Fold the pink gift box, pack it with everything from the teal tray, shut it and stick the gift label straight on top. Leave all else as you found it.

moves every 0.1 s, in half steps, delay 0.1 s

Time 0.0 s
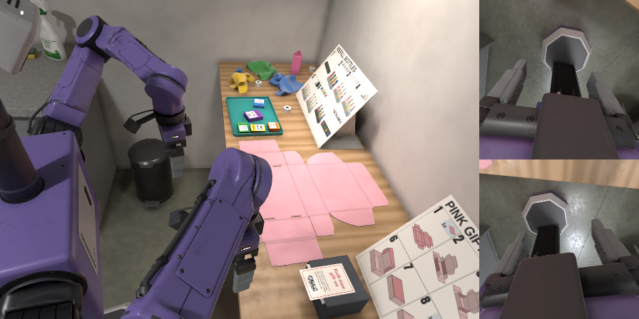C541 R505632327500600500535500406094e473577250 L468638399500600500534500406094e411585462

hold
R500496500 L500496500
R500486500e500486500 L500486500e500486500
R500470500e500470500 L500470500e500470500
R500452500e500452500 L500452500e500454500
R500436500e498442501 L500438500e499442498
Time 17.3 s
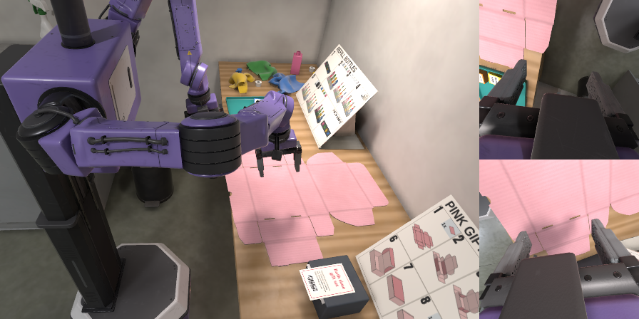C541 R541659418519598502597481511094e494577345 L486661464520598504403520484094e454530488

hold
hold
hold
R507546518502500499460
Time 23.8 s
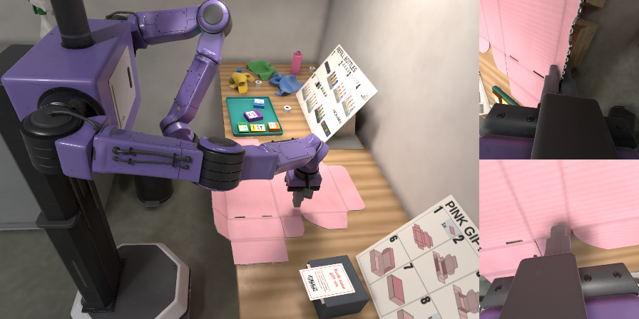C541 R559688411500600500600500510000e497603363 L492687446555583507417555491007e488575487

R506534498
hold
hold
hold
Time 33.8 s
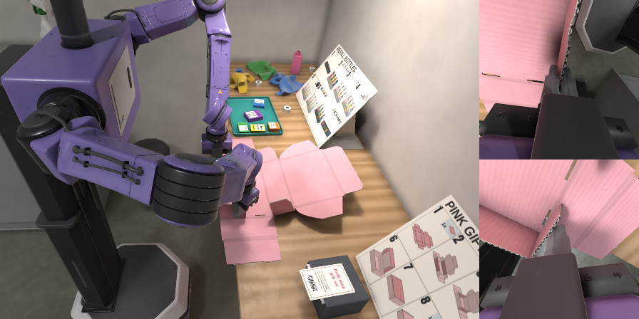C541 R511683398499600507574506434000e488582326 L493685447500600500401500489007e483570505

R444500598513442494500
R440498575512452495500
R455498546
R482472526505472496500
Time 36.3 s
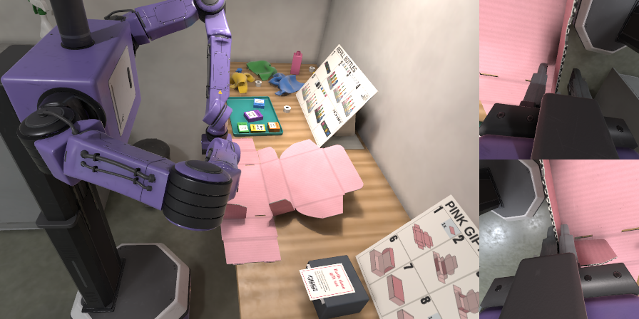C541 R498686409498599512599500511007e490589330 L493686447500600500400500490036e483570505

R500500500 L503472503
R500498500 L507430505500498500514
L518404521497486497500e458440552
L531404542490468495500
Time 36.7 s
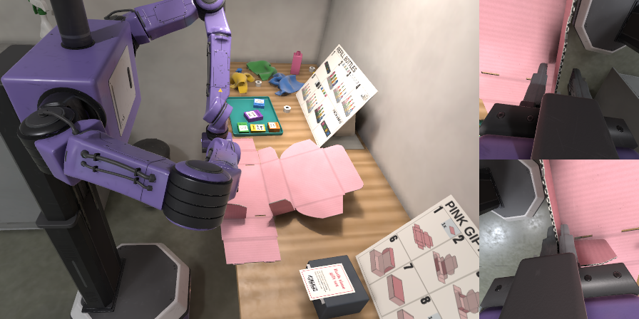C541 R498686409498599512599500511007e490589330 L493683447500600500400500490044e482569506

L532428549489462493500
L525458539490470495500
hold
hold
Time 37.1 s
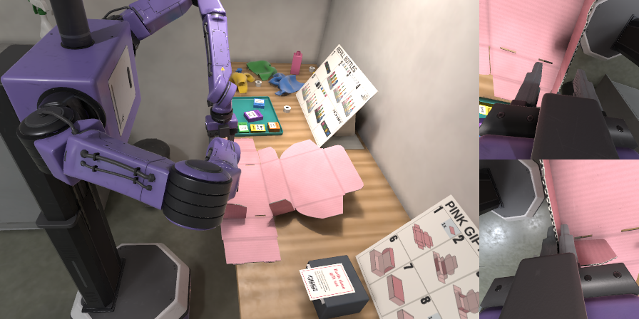C541 R498685409499599512599500511007e490589330 L497670453503600496403502475050e475561516

hold
hold
L504498507500496500500
L523492536492476497500
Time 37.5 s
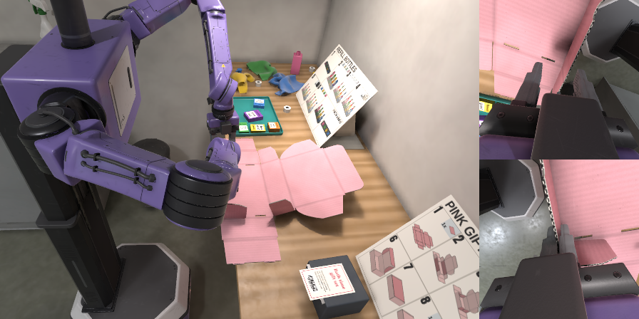C541 R498686409498599512599500511007e490589330 L498669453504600495404502473050e474561517

L544484567485452492500
L563478596477434488500e430504594
L572474609474424485500e417510603
L577476615473420484500e416518598
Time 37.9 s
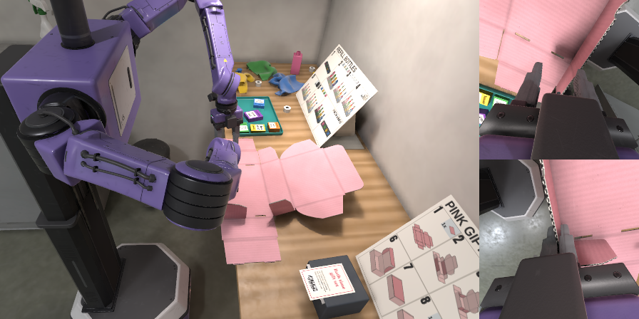C541 R498686409498599512599500511007e490589330 L503668461508599490410503456050e469560524

L580478613473418486500e421524586
L576488598468418493500e433536573
L573498582463422500500e447542558
L568508568457424505500
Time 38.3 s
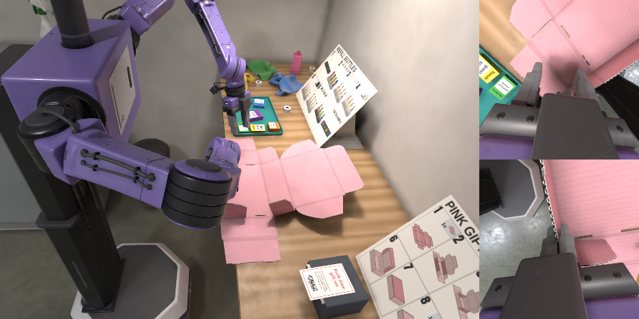C541 R498685409499599512599500511007e490589330 L514664477521596482435499424050e457564538

L570512561454426505500
L571514558453426506500
L569516557453426506500
L571516558453426506500
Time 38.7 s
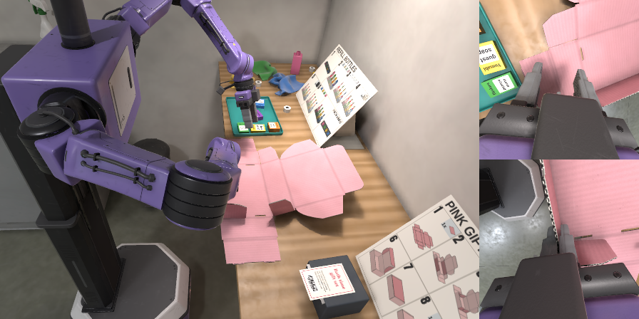C541 R498685409498599512599500511007e490589330 L524666487527591470469479407050e452571544

L568516555456428506500
L552510542467446504500
hold
L515502511490486501500
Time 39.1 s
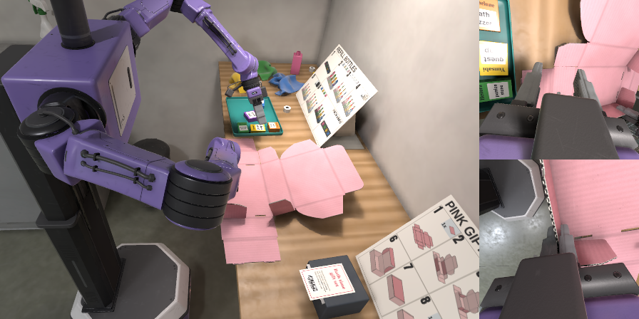C541 R498685409498599512599500511007e490589330 L534668495537584461504457410050e450577547

hold
hold
hold
hold
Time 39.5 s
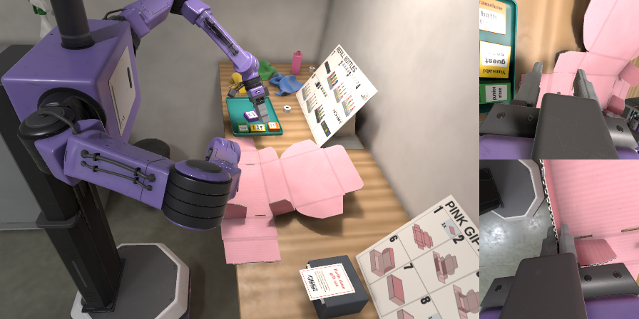C541 R498685409498599512599500511007e490589330 L536668496539583460510453412050e450578547

L516532479483504501500
L533564459464506504500
L546592443451508507500
L552602440450508506500
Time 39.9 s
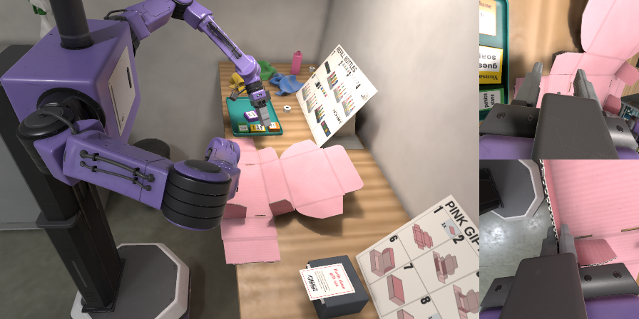C541 R498685409499599512599500511007e490589330 L539673493537580452509446417050e452582547

L545586438460506502500
L533562437
L515522440486500499500
L499484446
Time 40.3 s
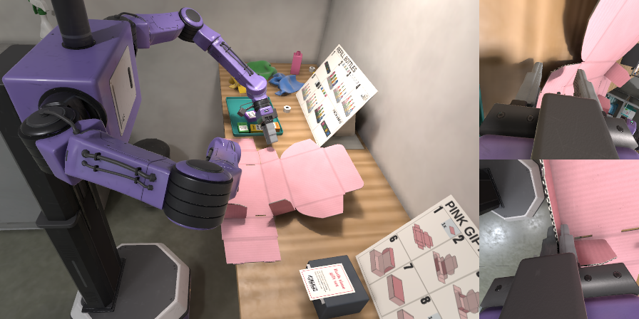C541 R498686409498599512599500511007e490589330 L545685484533570436508431428050e460600542

L486454449500500500500
L477434449504500499500
L473432434518502503500
L475436421538502504500
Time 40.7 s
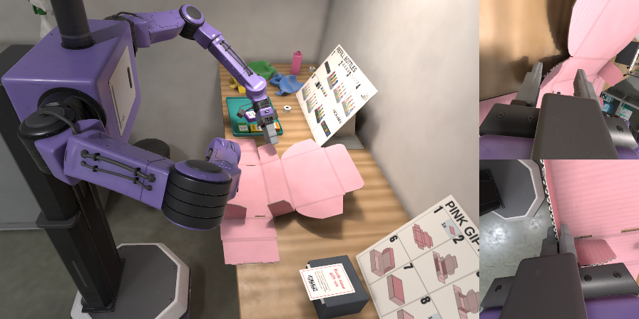C541 R498686409498599512599500510007e490589330 L544681478533569436508430429050e461597542

L484454414559502508500e588320375
L495472415576500509500e602308308
R500500497 L509494421586498508500e598334251
L522512424589498509500
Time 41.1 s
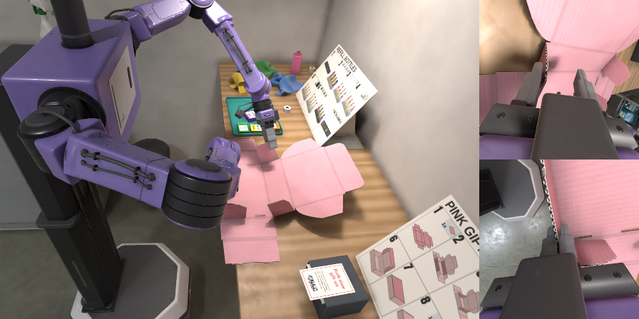C541 R498685409499599512599500510007e490589330 L541673463529585457509452412050e472575529

L533532427580498505500
L540548424568498503500
L540568427548500501500e536560330
L538584431530500501500e532592383
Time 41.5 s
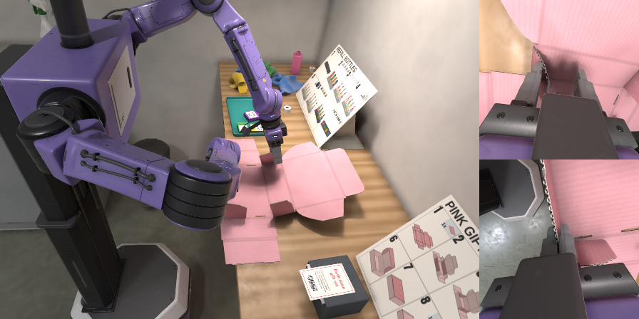C541 R498685409499599512599500511007e490589330 L545678453526596494511491401050e483562492

L528576447e524586432
L516552466506500500460
L487500485500500503460
L456448498494500508460
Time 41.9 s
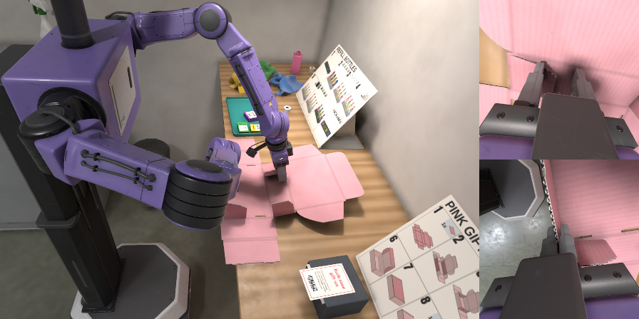C541 R498685409498599512599500511007e490589330 L549688445525597503511500401030e487574477

L426412508490502513486
L402402521490506519500
L382416535494512524500e458408586
L368438552499518527500e456424590
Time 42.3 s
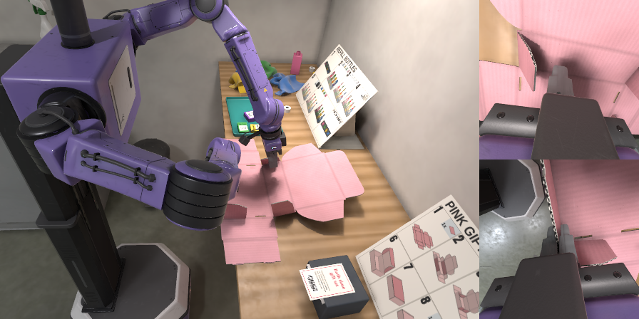C541 R498685409498599512599500511007e490589330 L539677447519598499510497401000e484564482

L357456564503524529500e456438590
L354468572506528529500e454446584
L351478575507530523500e450450577
L351490575504530517500
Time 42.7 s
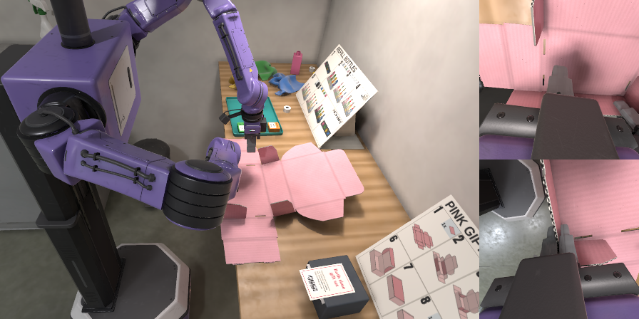C541 R498685409498599512599500511007e490589330 L519670456506600498499498400000e477553495

L349500573503528510500
L351508572502528506500
L364520566501526504500e460462518
L385536556501522504500e482478497
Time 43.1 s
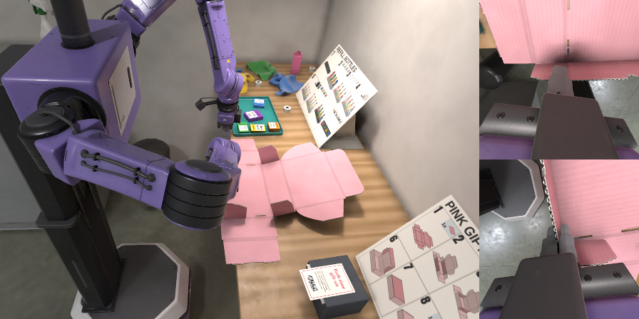C541 R498685409498599512599500511007e490589330 L498670467501600500485500401000e469545503

L419558540500516503500e515504469
L454578526e542526438
L503572516498512501500e549546471
L549550511497522500500e537558531
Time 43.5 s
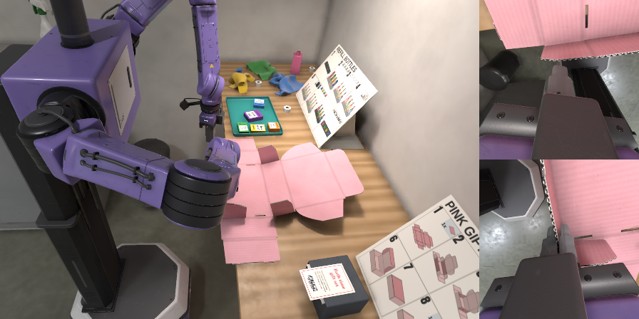C541 R498685409499599512599500511007e490589330 L486678473500600500476500403000e469544500

L585526501493536498500
L603510488492546497500
L599504465489554496500
L589500438489556496500
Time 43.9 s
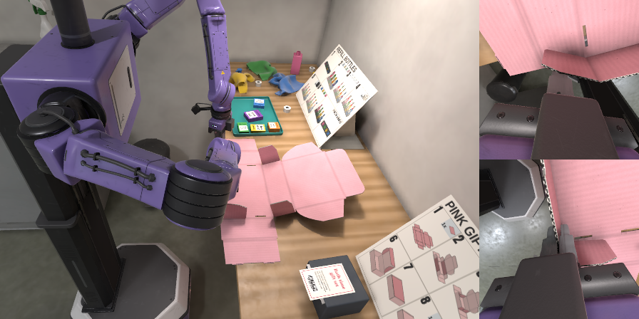C541 R498685409499599512599500510007e490589330 L497683472500600496460497408000e474553506

L561498411490556495500
L531498395489554493500e527538479
L496498390489556491500e524522466
L466500395488556492500
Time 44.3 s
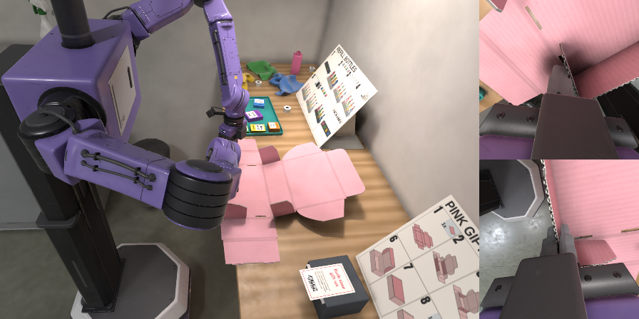C541 R498685409499599513599500510007e490589330 L506683460500600491436494424000e478561509

L457498419491546492500
L466498448493532495500
L488470473496528495500
L511430491498536494540
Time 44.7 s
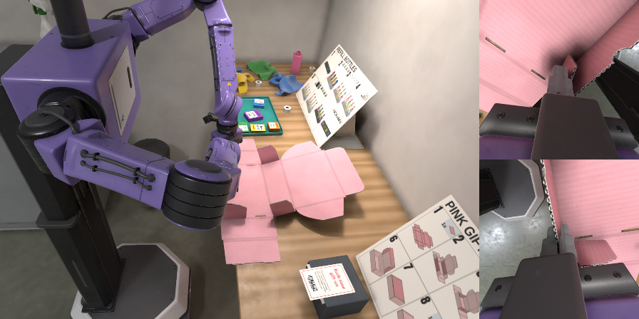C541 R498685409499599513599500511007e490589330 L501682449502599487420494441000e480562504

L543408513505550496540
L572406538513560497540e472496563
L597416559520566499540e483510551
L613426572524566501540e493516535
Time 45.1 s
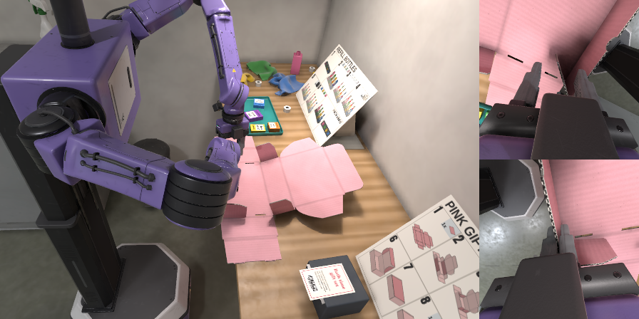C541 R498685409499599512599500511007e490589330 L507670450502599489408497462067e477559510

L596444563521554500514
L563464541
hold
hold
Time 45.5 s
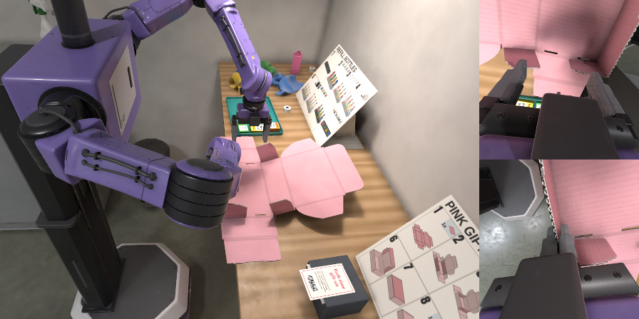C541 R498685409498599512599500511007e490589330 L520662459500600499401500488094e476561514

L503498503
hold
L501502502
L526512512
L560526528
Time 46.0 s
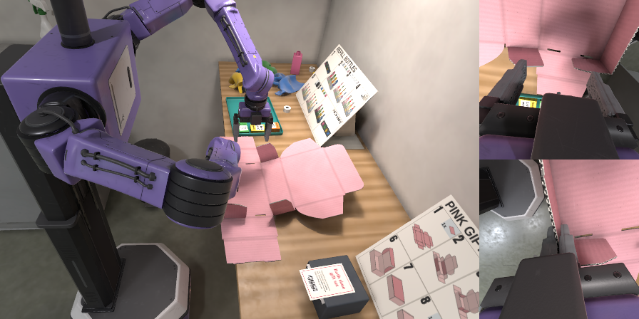C541 R498685409499599512599500511007e490589330 L521662460500600500401500489094e476561514

L583542539
L592552543
L571564534e528564489
L545572522e525560489
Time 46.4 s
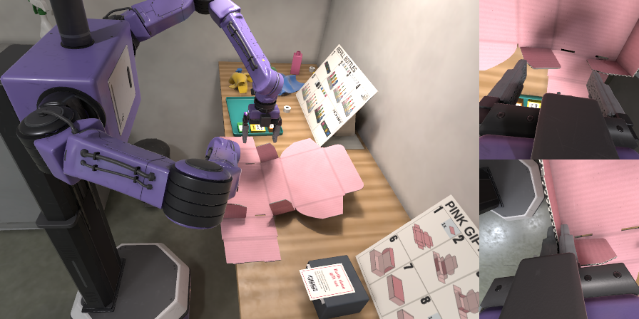C541 R498685409499599512599500511007e490589330 L530666464500600500401500489094e479567513

L511566509e516544494
L486548502e506520500
L466522497e495496507
L454498495502500499480e488480513
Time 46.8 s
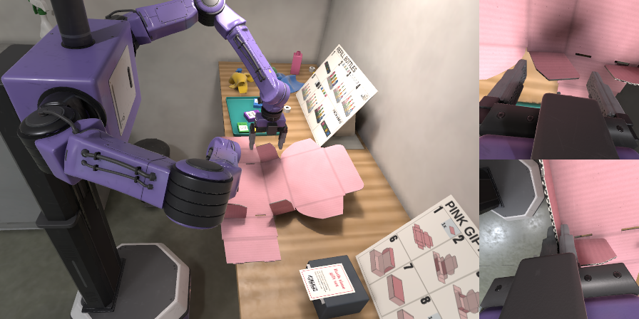C541 R498685409498599512599500511007e490589330 L535676466499600500401499489094e482575512

L448484494e483470517
L443482491500500500500e482468518
L438486492
L437496494
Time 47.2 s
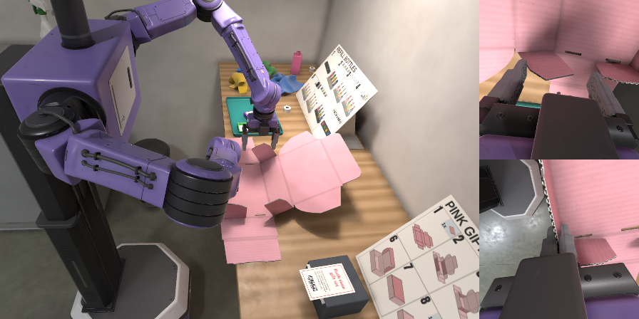C541 R498685409498599511599500512007e491589331 L528675466501600500401501489094e480571514

L437504494
L434516493
L442522494
R501500502502502499529 L455526496
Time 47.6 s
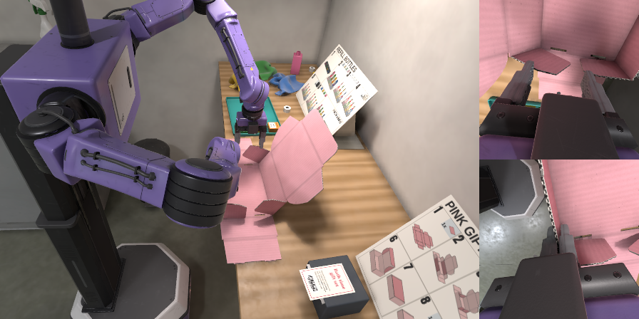C541 R498685409498599511599500512007e491589331 L519674465502600500401502489074e477567515

L469524498
hold
R503500500
hold
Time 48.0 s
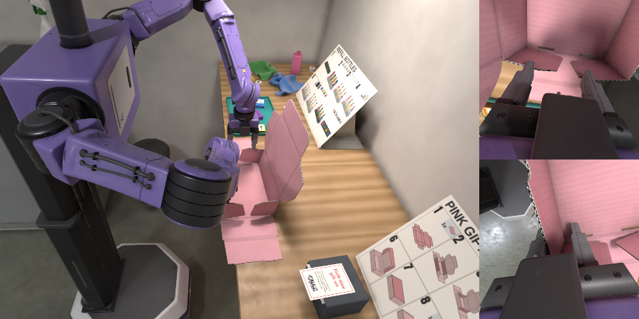C541 R497685409499599512599500512036e490589330 L514676464502600500401502489073e477565515

R503468500
R506428500501502502524e487460482
R509404489504512502500e473450460
R508406472508528503500e459454440
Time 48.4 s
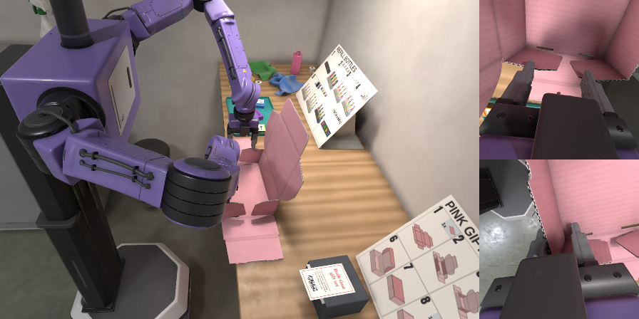C541 R498682409499599512599499511038e490587330 L514676464501600500401501489073e477565515

R508428448512546505500e443472417
R507452428516562507500e423490395
R507470415521574509500
R507480410522580507500
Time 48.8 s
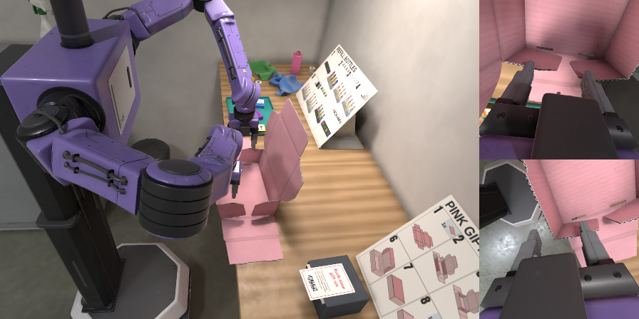C541 R499670403500598518600501493060e483581319 L514676464501600500401501489073e477565515

R509484408524582506500
R509488408524582506500
R512498403525580510500
R514510399527578516500
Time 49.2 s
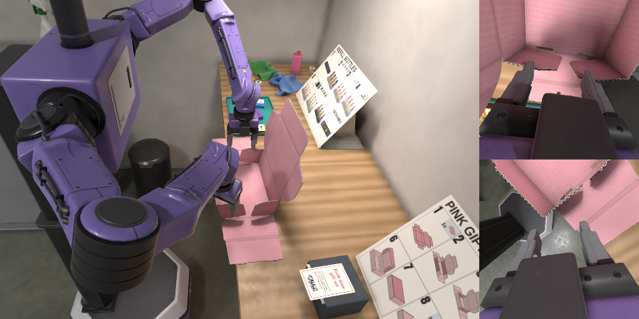C541 R500667389506596528588507454060e466584302 L514676464501600500401501489073e477565515

R519524392529576522500
R520534388529576525500
R522540387531574527500
R523542386531574527500
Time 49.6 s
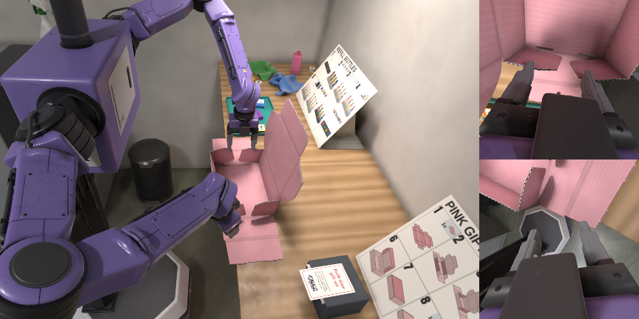C541 R502669374511592538562524426060e447591292 L514676464501600500401501489073e477565515

R523544386532574525500
R526544386532574525500
R520536407525560520500
hold
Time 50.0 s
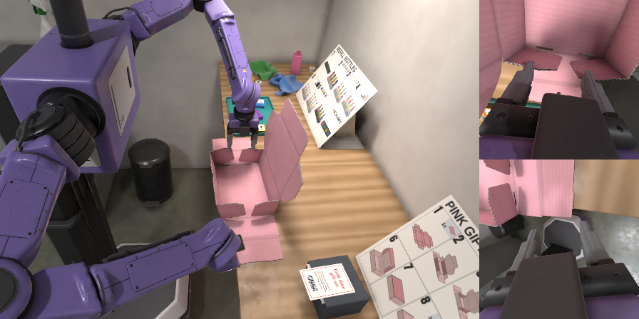C541 R506675357515586548527543414060e432597289 L514676464501600500401501489073e477565515

hold
R505504490
hold
hold
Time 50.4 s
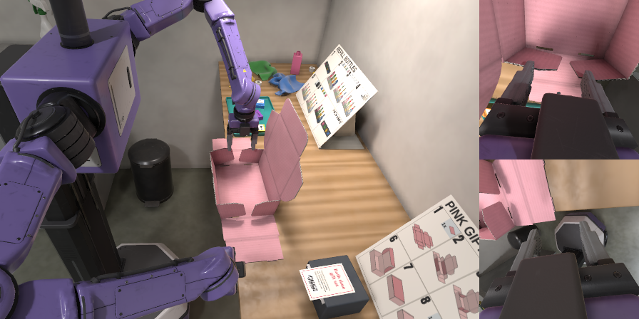C541 R507678350519584551510550414060e428598289 L514676464501600500401501489073e477565515

L496516501500500500500
L496518501500500497493
L496518501502500496500
L496516501500500494492
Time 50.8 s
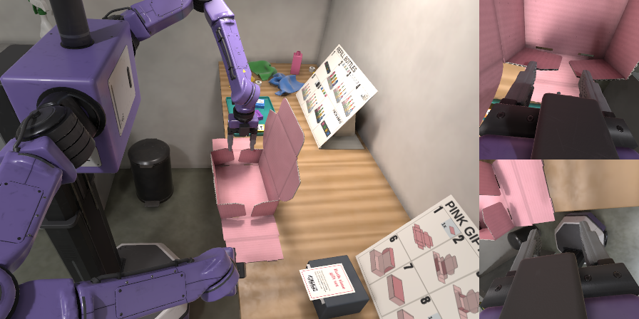C541 R508678350519584551510550414060e428598289 L514676464501600500401501489065e477565515

L496516501500500494500
L496514501500500494494
hold
hold
